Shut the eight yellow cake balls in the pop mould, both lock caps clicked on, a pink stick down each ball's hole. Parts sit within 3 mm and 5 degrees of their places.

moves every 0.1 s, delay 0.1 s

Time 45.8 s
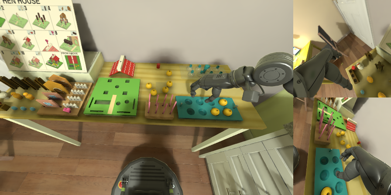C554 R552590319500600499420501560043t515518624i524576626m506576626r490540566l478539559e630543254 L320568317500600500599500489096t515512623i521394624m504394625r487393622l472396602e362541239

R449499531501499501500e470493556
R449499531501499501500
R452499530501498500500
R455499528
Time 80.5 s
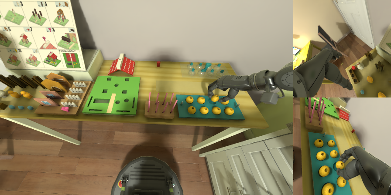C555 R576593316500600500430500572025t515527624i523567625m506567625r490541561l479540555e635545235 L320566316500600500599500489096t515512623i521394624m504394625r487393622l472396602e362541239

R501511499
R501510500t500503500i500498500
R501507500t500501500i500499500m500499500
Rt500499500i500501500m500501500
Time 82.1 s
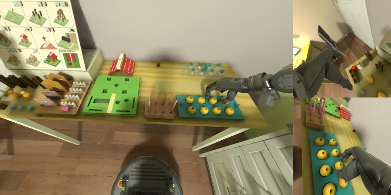C555 R576593317500600500429500571039t515520624i524574625m507574625r490540566l478540559e635545235 L320566316500600500599500489096t515512623i521394624m504394625r487393622l472396602e362541239

R506466533500495500500e493489532
R508477548500495500500t500502500i500499500m500499500l501500500
R510488556500495500500t500504500i500498500m500498500r500500498l501500498
R510496559500496500500t500502500i500499500m500499500r499500500l501500500
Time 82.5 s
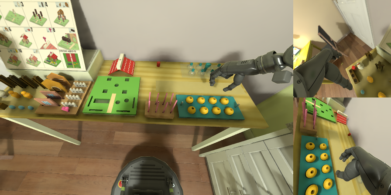C555 R579582330500600500425500566037t515521624i524573625m507573625r490540566l479539559e632541249 L320566316500600500599500489096t515512623i521394624m504394625r487393622l472396602e362541239

R510499560500496500500t500499500r500500501
R510499559500496500500t500498500l500500501e472496552
R511498559501496499500t500499500e467495553
R511498556501496499500e462496552
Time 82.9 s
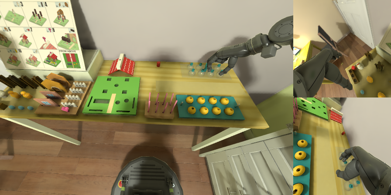C555 R582581353499600499421500561036t515521624i524572625m507573625r490540566l479539559e621540269 L320566316500600500599500489096t515512623i521394624m504394625r487393622l472396602e362541239

R510499552501496499500
R508502540501497500500
R505508523
R504509509
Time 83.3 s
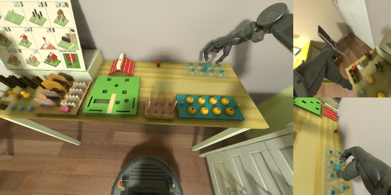C555 R585582371500600499418500557036t515521624i524572625m507573625r490540566l479539559e607541284 L320566316500600500599500489096t515512623i521394624m504394625r487393622l472396602e362541238

R503505502
hold
hold
hold
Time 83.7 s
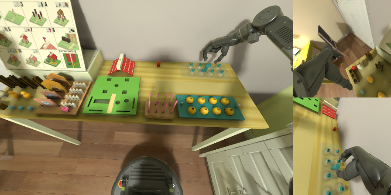C555 R585584373500600500418500557036t515521624i524572625m507573625r490540566l479539559e607542285 L320566315500600500599500489096t515512623i521394624m504394625r487393622l472396602e362541238

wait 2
R501502499
R501506499
R501513498
R501517498
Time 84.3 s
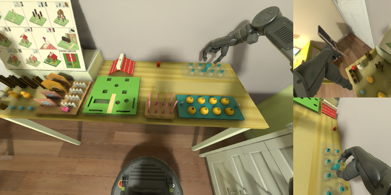C555 R585585373500600500418500558036t515521624i524572625m507573625r490540566l479539559e607543285 L320566316500600500599500489096t515512623i521394624m504394625r487393622l472396602e362541239

R501515499
R501510499t500502500i500497500m500497500
R501505499t500508500i500492500m500492500
Rt500512500i500488500m500488500
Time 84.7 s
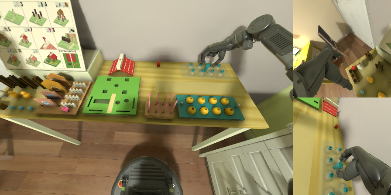C555 R585591373500600500418500558034t515522624i524571625m507571625r490540566l479539559e607545284 L320566316500600500599500489096t515512623i521394624m504394625r487393622l472396602e362541238

R501500499t500511500i500489500m500489500
Rt500502499i500499499m500499499r500500499
Rt501505498i499499499m500500498r500500498l500500499
Rt501510496i499497498m499498497r500500497l500500497
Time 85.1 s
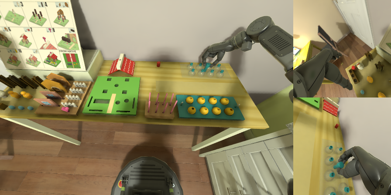C555 R586591373500600500418500558019t515529624i524563625m507563625r490540566l479539559e607545285 L320566316500600500599500489096t515512623i521394624m504394625r487393622l472396602e362541239

Rm499496499r500500497l501500497
Rt501510498i499494499m500494499r500500497
Rt501509498r500500497l501501498
R500495499i499494498l500500498
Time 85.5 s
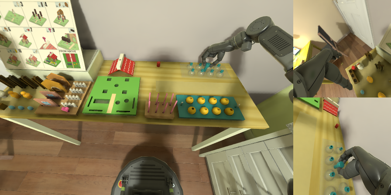C555 R585591373500600500418500558017t515531624i523563625m506563625r491540561l479540556e607545284 L320566316500600500599500489096t515512623i521394624m504394625r487393622l472396602e362541238

R501490499t501511497i499494498r499500497l500500498
R500480498l500500498
R500468495r500501497l500501498e501483499
R497462486500499500500
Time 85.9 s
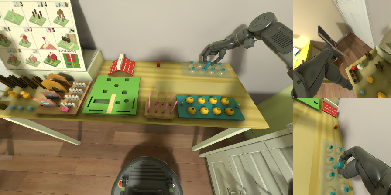C555 R585585372500600500418500558017t515531624i523562625m507563625r490540559l479540553e607542284 L320566315500600500599500489096t515512623i521394624m504394625r487393622l472396602e362541238

R494465473
R490477459r500501498l500501498
R488488449
R487495443e534499457
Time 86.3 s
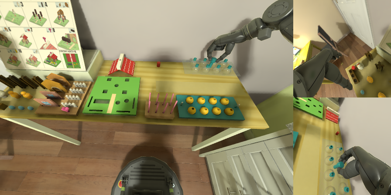C555 R582576359501600500418500557017t515531624i523562625m507563625r490541557l478541551e618539273 L320566315500600500599500489096t515512623i521394624m504394625r487393622l472396602e362541238

R486498441500499501500r499501499e530500456
R485499441e526501456
R485499442
R485500442499499500500
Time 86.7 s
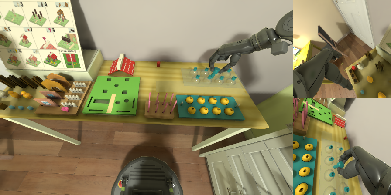C555 R576576337500600501417500556017t515531624i523562625m507563625r490542556l478541551e629539256 L320566316500600500599500489096t515512623i521394624m504394625r487393622l472396602e362541239

R485499442
R486499445
R488499450
R491501461
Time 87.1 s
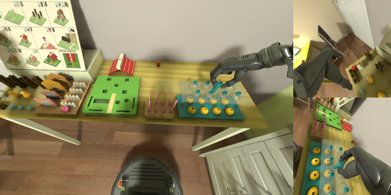C555 R571576317500600500417500556017t515531624i523562625m507563625r490542556l478541551e634541242 L320566316500600500599500489096t515512623i521394624m504394625r487393622l472396602e362541239

R494506475
R497507488
R500504497500499501500
R501500500
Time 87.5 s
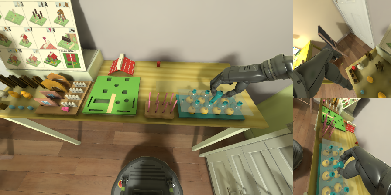C555 R569578310500600500417500555017t515531624i523562625m507563625r490542556l478541551e635542237 L320566316500600500599500489096t515512623i521394624m504394625r487393622l472396602e362541239

hold
hold
hold
R501500499
R501502498501500499500
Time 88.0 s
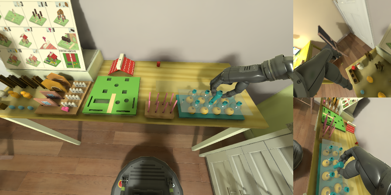C555 R569578310500600500417500555017t515531624i523562625m507563625r490542556l478541551e635543237 L320566316500600500599500489096t515512623i521394624m504394625r487393622l472396602e362541239

R501504498
R501505498
R501505499
R501504500
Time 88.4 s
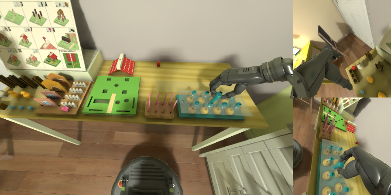C555 R569580310501600501417500555017t515531624i523562625m507563625r490542556l478541551e635543236 L320566316500600500599500489096t515512623i521394624m504394625r487393622l472396602e362541239

R501503500
R501503499
R500504499
R500504499
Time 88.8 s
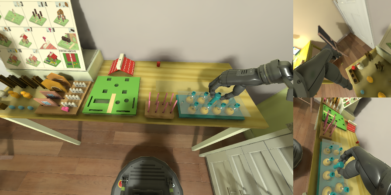C555 R569582310501600501417500555017t515531624i523562625m507563625r490542556l478541551e635543236 L320566316500600500599500489096t515512623i521394624m504394625r487393622l472396602e362541239

R500504499
R501505499t500511497m499494497r500501500l500501500
R501505499
R501505500501500500500
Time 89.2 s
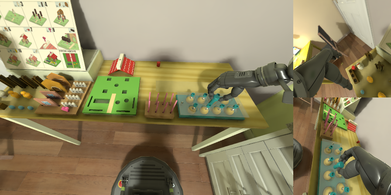C555 R569584310501600501417500555017t515531624i523562625m506562625r490543556l478542551e635544235 L320566316500600500599500489096t515512623i521394624m504394625r487393622l472396602e362541239

R501505500
R501505499
R501505499
R500505499
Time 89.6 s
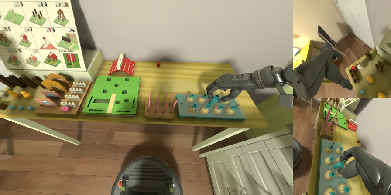C555 R569586310501600502417500555016t514531624i523562625m506562625r490543556l478542551e635544235 L320566316500600500599500489096t515512623i521394624m504394625r487393622l472396602e362541239

R500504499
hold
hold
hold
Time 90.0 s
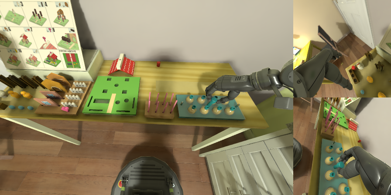C555 R569588310501600502417500555019t514529624i523563625m506563625r490543556l478542551e635544235 L320566316500600500599500489096t515512623i521394624m504394625r487393622l472396602e362541239

Rt500506498i500497499m500497499
Rt500501500i500499500m500499500
Rt500499500i500501500m500501500
Rt500498500i500502500m500502500
Rt500498500i500502500m500502500
R501500500t500498500i500503500m500503500
Rt500495500i500506500m500505500r500499502l500499501
Rt501495500m500505500r500498506l501498505
Rr500499505l501497505
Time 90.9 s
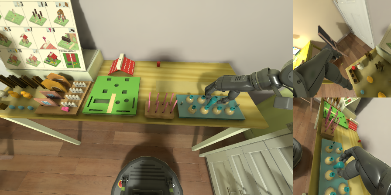C555 R569588310501600502417500555029t514525624i523569625m506569625r490542558l478541552e635544235 L320566316500600500599500489096t515512623i521394624m504394625r487393622l472396602e362541239

R501499499r500499503l500499504
R501497499r500500502l500500503
R501491499r500500502l500500503
R498484503501500500500m501501500r500500502l501500502
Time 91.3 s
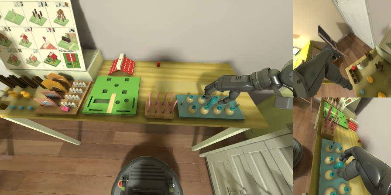C555 R569587310501600502417500555032t515523624i524570625m506570625r490541562l478540557e635544235 L320566316500600500599500489096t515512623i521394624m504394625r487393622l472396602e362541239

R492476511502501500500r500500502
R484477522503502500500t500499500i500502500m500502500r500500502l501500501e495490526
R476488534503502500500e490489539
R470499543503502500500i500501500r500500502e485490548
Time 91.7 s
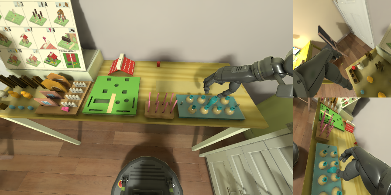C555 R562580320501600505418498557034t515523624i524572625m506572625r490541565l479540559e633541244 L320566316500600500599500489096t515512623i521394624m504394625r487393622l472396602e362541239

R468505546503502500500r500499501e480493552
R468506547503503500500r500499501
R468506547504503500500
R467505547504503500500
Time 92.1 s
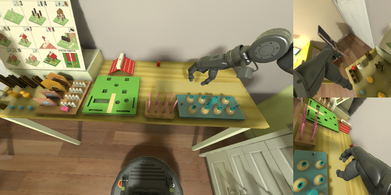C555 R552582335501600508419496559035t515522624i524572625m506572625r490540566l479540559e625539263 L320566316500600500599500489096t515512623i521394624m504394625r487393622l472396602e362541239

R467505546504502500500
R467505546504502500500e467496541
R468505547504502500500e465499539
R468505547504502499500e462500537
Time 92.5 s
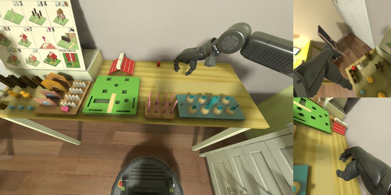C555 R539584354502599512421494561035t515522624i524572625m506572625r490540566l479540559e613538279 L320566316500600500599500489096t515512623i521394624m504394625r487393622l472396602e362541239

R468506546504502500500e460503535
R468504547505503500500
R469505547504503500500
R469506545504503500500
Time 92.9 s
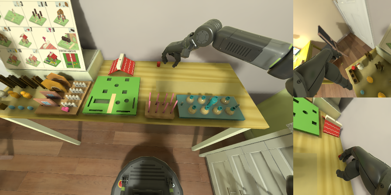C555 R526586372503599516423492563035t515522624i524572625m506572625r490540566l479540559e597539292 L320566316500600500599500489096t515512623i521394624m504394625r487393622l472396602e362541239

R472506541504502500500
R478507532
R488509519502501500500
R496510508
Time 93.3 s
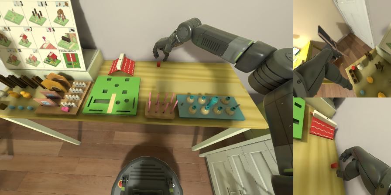C555 R517589385504598519424490564035t515522624i524572625m506572625r490540566l479540559e582543299 L320566315500600500599500489096t515512623i521394624m504394625r487393622l472396602e363541238

hold
hold
hold
hold
hold
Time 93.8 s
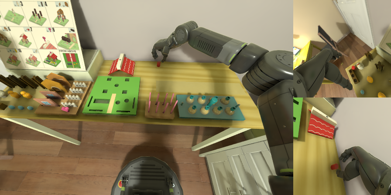C555 R517591385504598520424490565035t515522624i524572625m506572625r490540566l479540559e581544299 L320566315500600500599500489096t515512623i521394624m504394625r487393622l472396602e363541238

hold
R501502499
R501507499
R501514499
R501517499e498506501
R501515499
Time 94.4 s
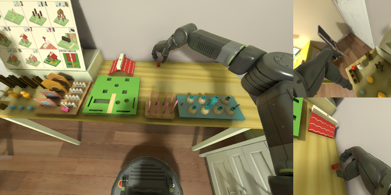C555 R517595386504598520424490565035t515522624i524572625m506572625r490540566l479540559e581546299 L320566315500600500599500489096t515512623i521394624m504394625r487393622l472396602e363541238

R500510499t500502500i500498500m500498500
R500505499t500507500i500492500m500492500
Rt500511500i500489500m500489500
Rt500510500i500489500m500489500
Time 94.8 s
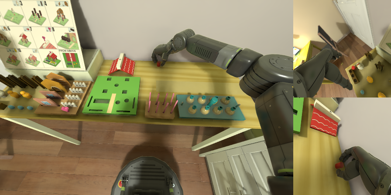C555 R517599385504598519424490565026t515526624i524567625m506568625r490540566l479540559e581547299 L320566315500600500599500489096t515512623i521394624m504394625r487393622l472396602e363541238

R501499499t500501500i500499500m500499500
Rt501505499i500499499m500499499r500500498l500500499
Rt501510497i499497499m500497498r500500497l500500497
Ri499496499m500496498
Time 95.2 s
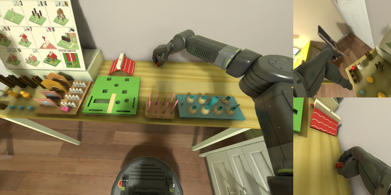C555 R517599385504598520424490565017t515531624i524563625m506563625r490540565l479540559e581547299 L320566315500600500599500489096t515512623i521394624m504394625r487393622l472396602e363541238

Rt501509497i499494498m500494498r500500497
Rr500500497l501501498
R501495499t500507498l501501498
R501490499t500506498i500497499m500497499r500500497l501501498
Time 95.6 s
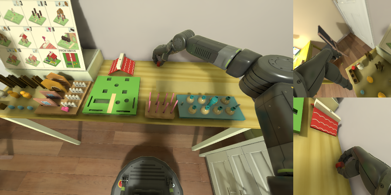C555 R517599385504598519424490565015t515532624i524561625m506562625r490540561l479540555e581547299 L320566315500600500599500489096t515512623i521394624m504394625r487393622l472396602e363541238

R502478498l500500498
R505465496501499500500r500501497l500500498
R513460488t501507499l500500498
R525465476500498500500e532481485
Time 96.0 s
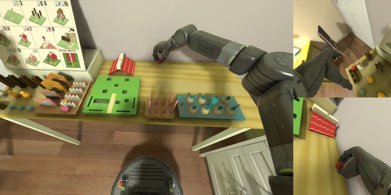C555 R518590385504598520424489564015t515531624i524561625m506562625r490540558l479541553e584542298 L320566315500600500599500489096t515512623i521394624m504394625r487393622l472396602e363541238

R536477466e544486478
R543488460t501508498m500496499r500501499l500501499e550493472
R544496459500499500500t501509497i499496499e550497467
R545499458500498500500t501511497m500495498
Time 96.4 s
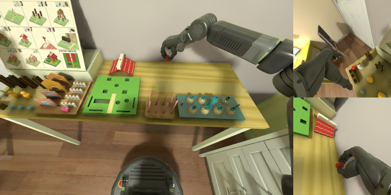C555 R531582372503598520423489563015t515531624i524561625m506562625r490541557l479541552e602538288 L320566315500600500599500489096t515512623i521394624m504394625r487393622l472396602e362541238

R545498458t501510497i499495499r499501499
R545499458
R546499458499499500500r499501499
R546499458
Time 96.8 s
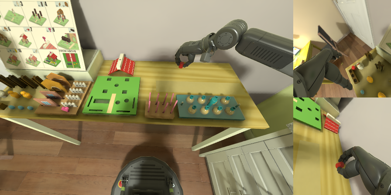C555 R548582357503598521422489562015t515532624i524561625m506562625r490542556l478542551e619540272 L320566315500600500599500489096t515512623i521394624m504394625r487393622l472396602e362541239

R545499458499498500500
R545499458
R545499458
R545499458499499500500
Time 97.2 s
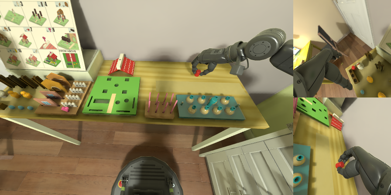C555 R565581342503598521421489560015t515532624i524561625m506562625r489543556l478542551e630542253 L320566316500600500599500489096t515512623i521394624m504394625r487393622l472396602e362541239

R545499458
R546498458500498500500
R545499458
R544498459
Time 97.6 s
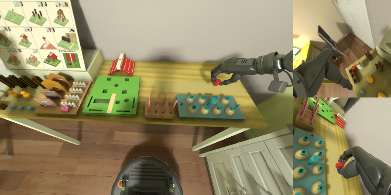C555 R581581326502598521420489559015t515532624i524561625m506562625r489543556l478542551e636544232 L320566316500600500599500489096t515512623i521394624m504394625r487393622l472396602e362541239

R542499460499499500500
R540499464
R531503472499499500500e499505467
R519508483e499506480
